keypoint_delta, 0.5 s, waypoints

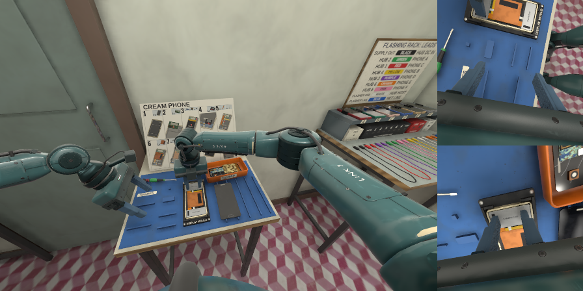R -98 452 377, -1 100 1, 98 1 21, 34. L -225 387 266, 48 87 10, 20 0 -98, 80. Base. Camera 478, 0 57 82, 100 0 0

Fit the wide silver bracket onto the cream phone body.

R499494501502499498502499498 L500500502500500499500501499
